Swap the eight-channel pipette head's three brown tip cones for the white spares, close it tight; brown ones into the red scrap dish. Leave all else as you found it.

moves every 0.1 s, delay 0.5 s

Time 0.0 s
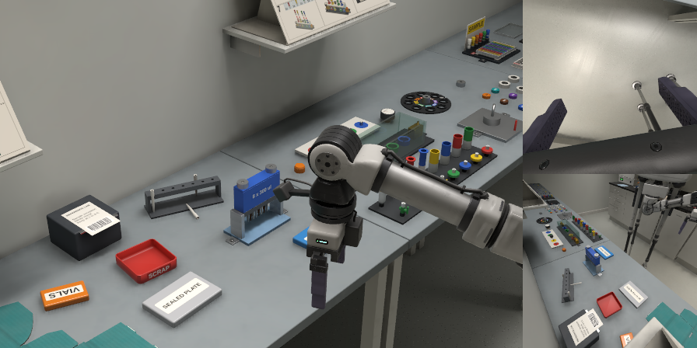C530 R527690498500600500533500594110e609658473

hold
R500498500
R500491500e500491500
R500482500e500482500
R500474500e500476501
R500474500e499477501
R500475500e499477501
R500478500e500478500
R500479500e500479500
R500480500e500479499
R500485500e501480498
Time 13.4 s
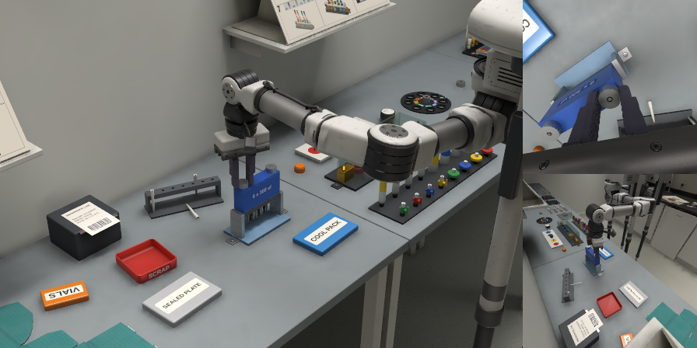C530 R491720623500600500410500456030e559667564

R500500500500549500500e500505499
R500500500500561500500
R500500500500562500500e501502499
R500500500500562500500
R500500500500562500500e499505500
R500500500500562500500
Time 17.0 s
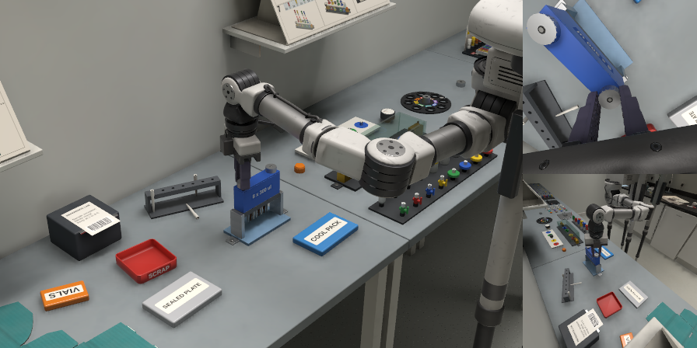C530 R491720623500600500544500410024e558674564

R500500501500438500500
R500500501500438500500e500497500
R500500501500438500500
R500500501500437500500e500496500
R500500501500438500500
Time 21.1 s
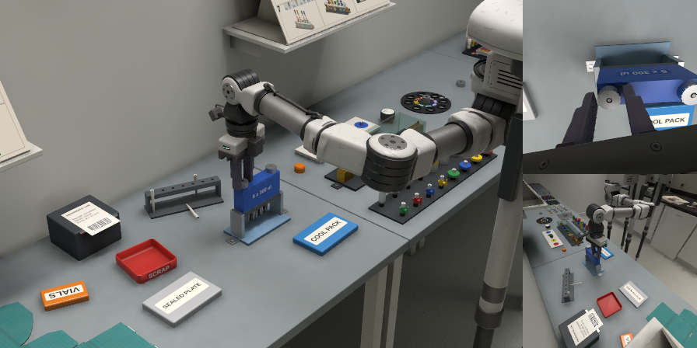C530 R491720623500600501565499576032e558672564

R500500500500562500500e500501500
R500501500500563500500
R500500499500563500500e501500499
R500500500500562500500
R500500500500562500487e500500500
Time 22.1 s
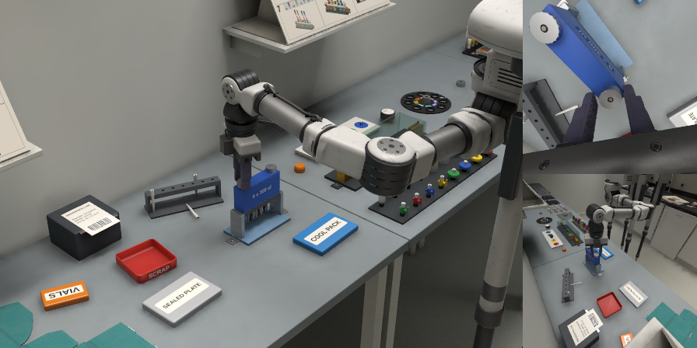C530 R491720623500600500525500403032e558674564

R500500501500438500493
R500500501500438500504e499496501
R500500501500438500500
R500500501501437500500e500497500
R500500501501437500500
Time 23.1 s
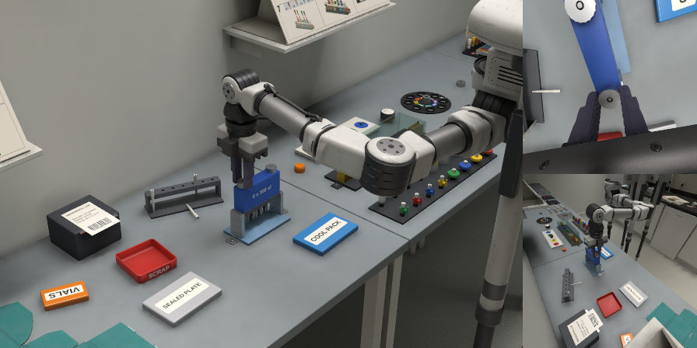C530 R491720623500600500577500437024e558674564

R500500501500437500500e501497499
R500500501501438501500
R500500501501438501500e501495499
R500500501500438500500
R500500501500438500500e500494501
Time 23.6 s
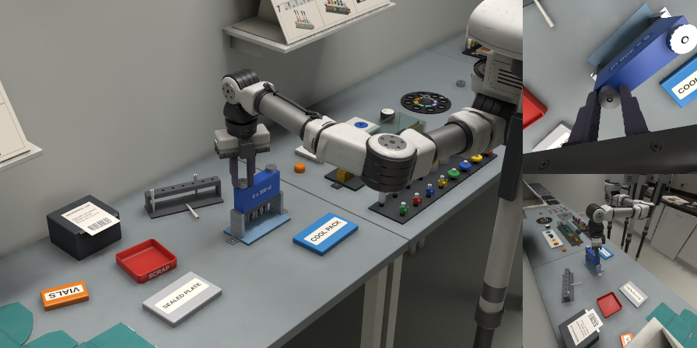C530 R491720623500600500592500540024e558672564

R500500501501438500500
R500500501501437500500e500497500
R500500501501437500500
R500500501501438500500e501493500
R500500501501438500500
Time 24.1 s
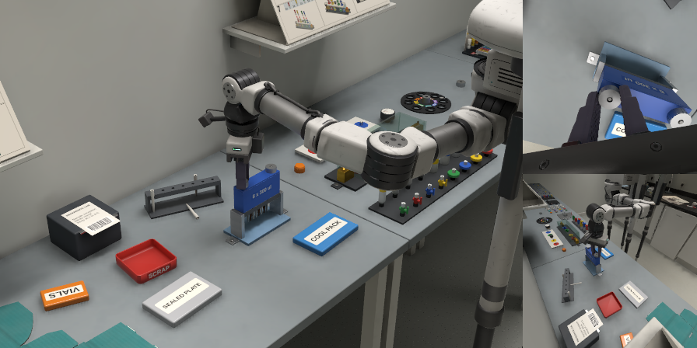C530 R491719623500600500506500600024e558671564

R500500501500438500500
R500500501500437500500e501495500
R500500501500441500510
R500500501501462501508
R500500501501485501500
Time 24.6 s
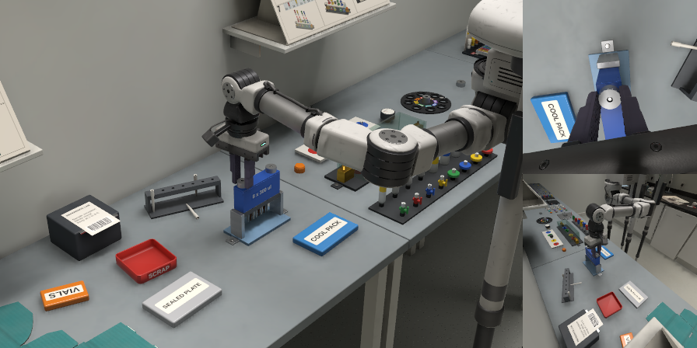C530 R491719623500600500414500551024e558669564

hold
hold
hold
hold
hold
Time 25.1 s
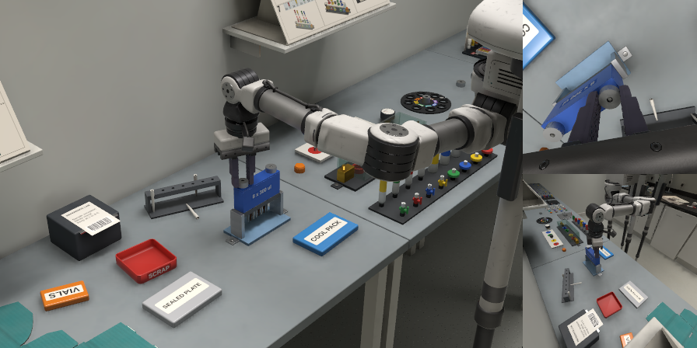C530 R491719623500600500409500458024e559667564

R500500500499524500500e499499501
R500500500499548500500
R500500500500561500500e499504500
R500500500500562499500
R500500500500563500500e498505501
R500501500500563500500
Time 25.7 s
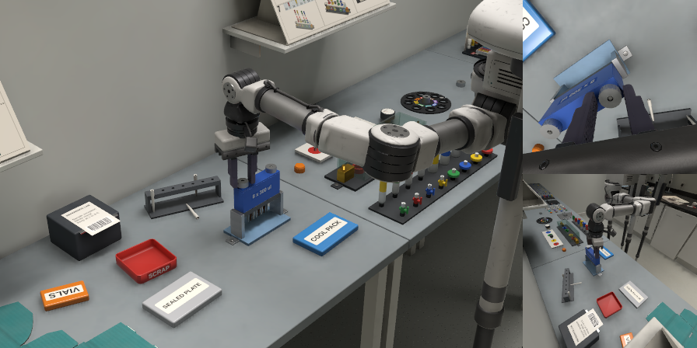C530 R491719623500600500409500458032e559667563

R500500499499562500500e500502500
R500500500499562500500
R500500500500562500500e500501500
R500500500500562500500
R500500499500562500500
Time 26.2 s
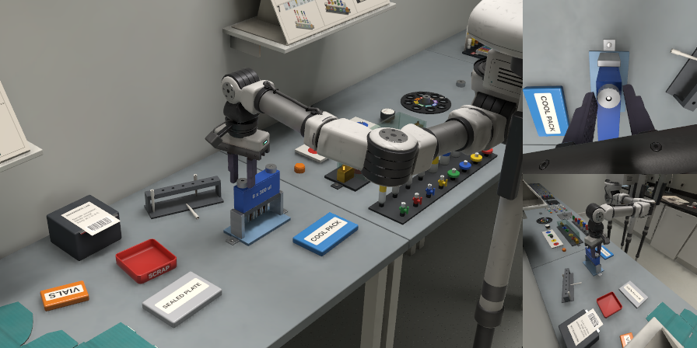C530 R491719623500600500419500559032e558669564

R500500501500563500500e499502501
R499500500500562500500
R500499500499562500500e500502500
R500500500500562500500e500502500
R500500500500563500500
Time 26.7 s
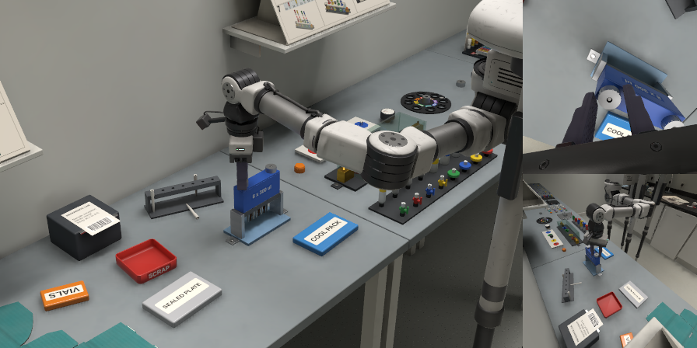C530 R491719623500600500515500599032e558671564

R500500499500562500500e500502500
R500500500500562501500
R500500500500562501500e500500500
R500500500500563500500
R500500500499562500500e500501500
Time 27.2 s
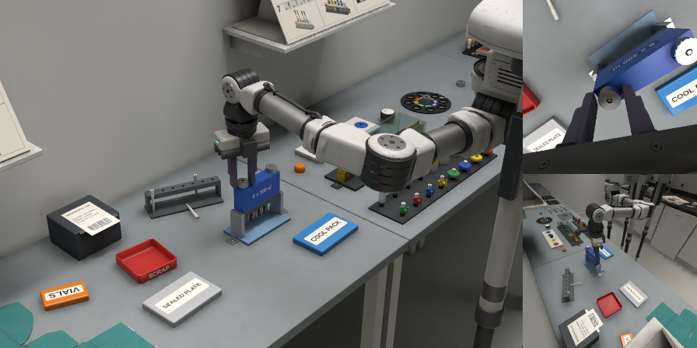C530 R491719623500600500595500532032e558672564

R500500500500562500500
R500500500500562500500e500500500
R500501500500562500487
R500500500500562500500e500499500
R500500500500555500500
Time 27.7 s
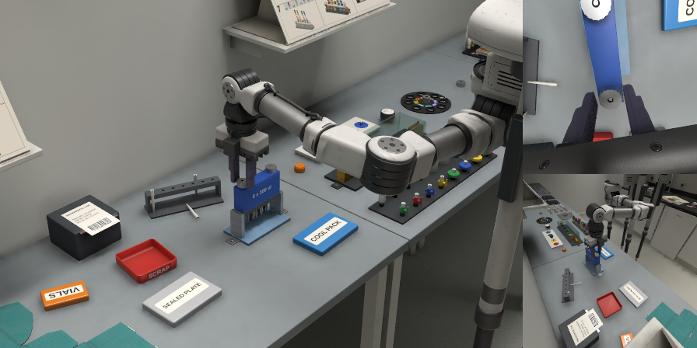C530 R491719623500600500571500430032e558673564

R500500500500514500500
R500501500500469500500e500500500
R500500501500443500500
R500500501500438500500e500498500
R500500501500438500493
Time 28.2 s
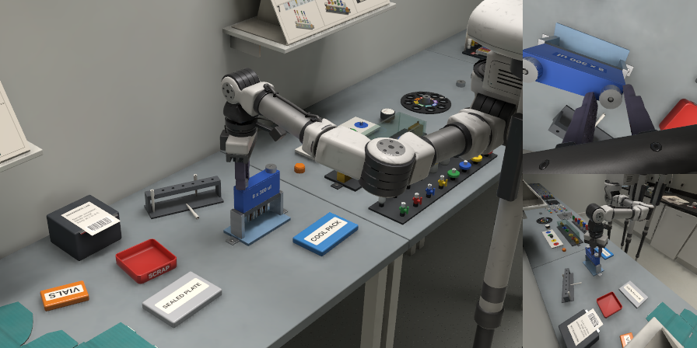C530 R491719623500600500472500404032e558674564

R500500501500437500504e500497500
R500500501500437500500
R500500501500437500500e501496500
R500500501500438500500
R500500501500438500500e500497500
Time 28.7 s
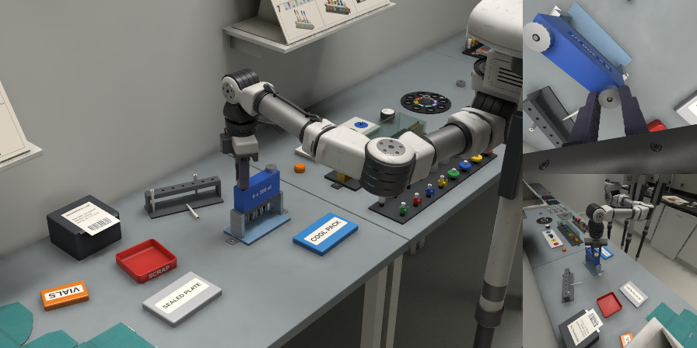C530 R491719623500600500533500406024e558674564

R500500501500438500500
R500500501501437501500e501495499
R500500502501437501500
R500500501500437500500e501495500
R499500501500438500500
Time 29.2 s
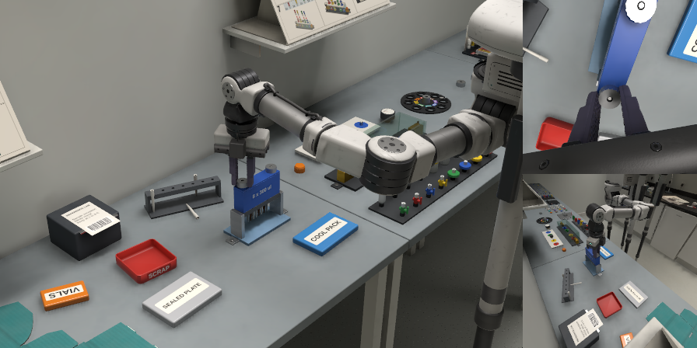C530 R491719623500600500599500486024e558673564

R499500501500438500500e499496501
R499500501501438500500
R499500501501438501500e500497500
R499500501500438501500
R499500501500437500500e501494500
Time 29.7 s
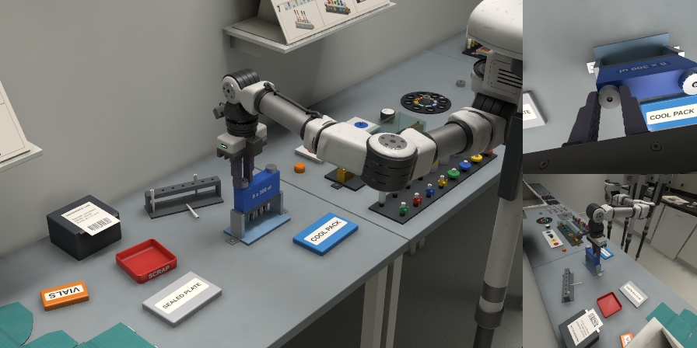C530 R491719623500600500557500582024e558672564

R499500501501437500500
R499500501501438500500e501494500
R499500501500438500500
R500500501500438501500e501493500
R500500501500437501500
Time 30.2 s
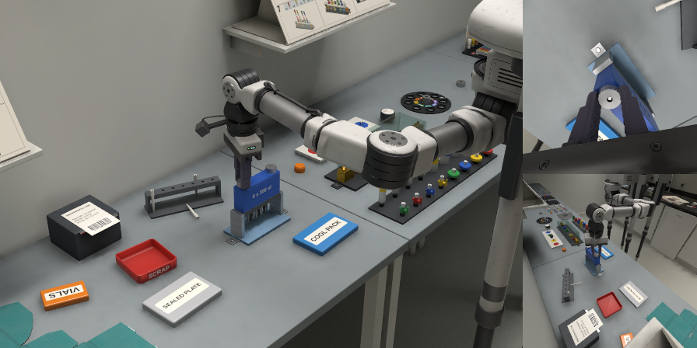C530 R491719623500600500453500589024e558670564

R500500501501441500510
R500500501501462500508
R500500501500485500500e501496500
hold
hold
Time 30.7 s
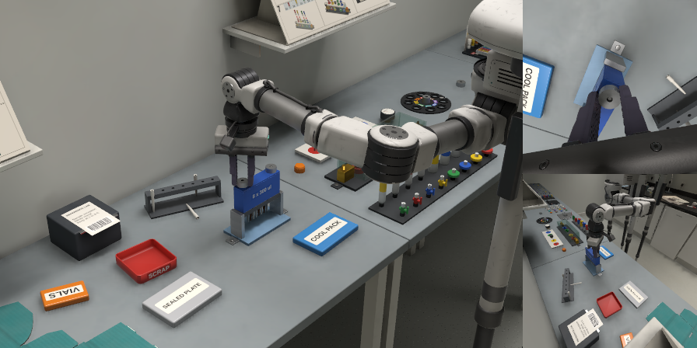C530 R491719623500600500400500499024e559668564

hold
hold
hold
hold
R500500500500524500500
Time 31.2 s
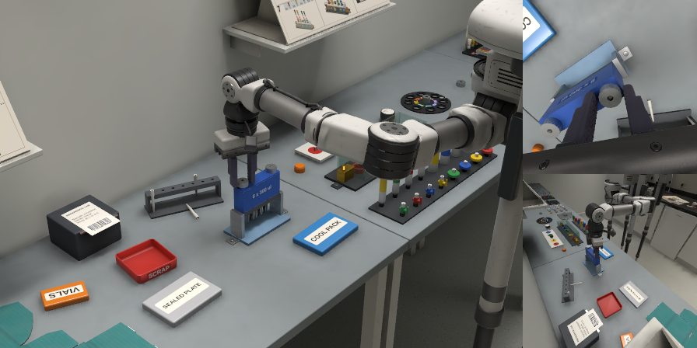C530 R491719623500600500410500456032e559666564

R500500500500549500500e500505499
R500500500500562500500
R500500500500563500500e499505500
R500500500500564500500
R500500500500564500500e500502500
R500500500500563500500
R499500500499563500500e500502500
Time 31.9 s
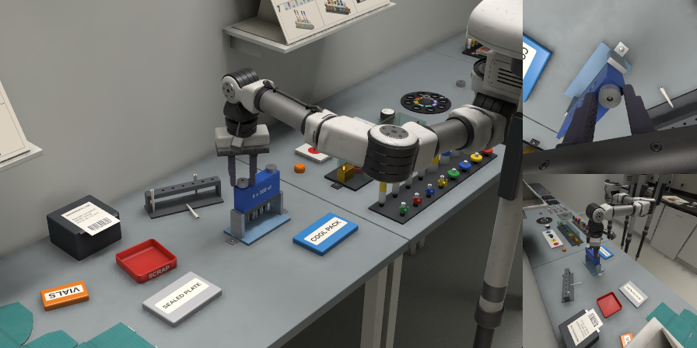C530 R491719623500600500400500497032e559667564

R500500500500563500500
R500500500500563500500e500502500
R500500499500563500500
R500500500499563500500e500502500
R500500500500564500500
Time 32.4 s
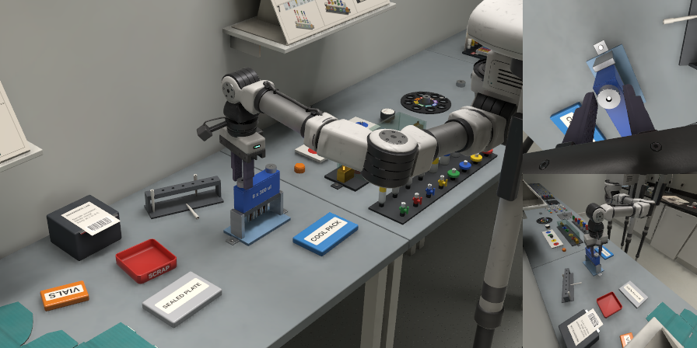C530 R491719623500600500453500588032e558670564

R500500500500564500500e500501500
R500501500500563500500
R500500500500563501500e500500500
R500500500500563500500
R500499499499563500500e500500500
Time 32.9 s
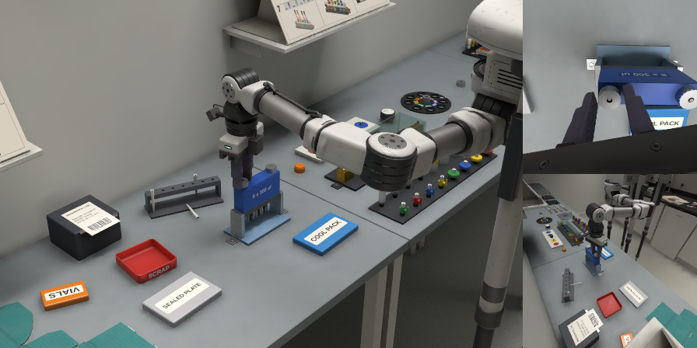C530 R491719623500600500559500581032e558672564

R500500500500563500500
R500500500500563500483e500501500
R500501500500563500500
R500500500500555500500e501501499
R500500500500514500500
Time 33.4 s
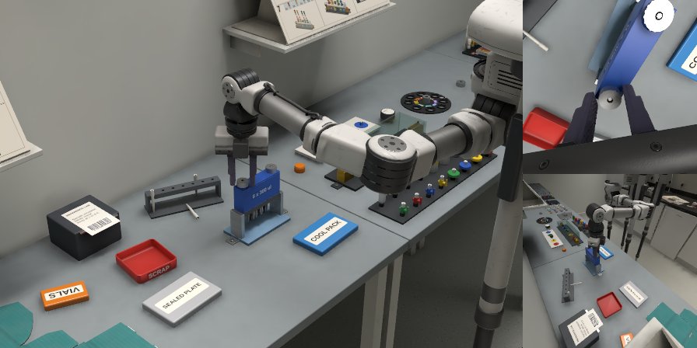C530 R491719623500600500599500483032e558673564

R500500501500469501500e501497499
R500499501500443501500
R500500501501437500500e500497500
R500500501501436500500
R500499501501437500500e500497500
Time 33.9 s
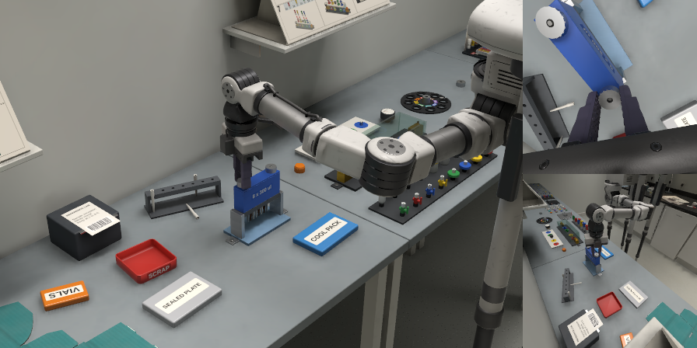C530 R491719623500600500538500408024e558674564

R500499501500437500500
R500499501500437500500e499496501
R500499501501436500500
R500499501501436501500e501497499
R500499501500437500500e501495500
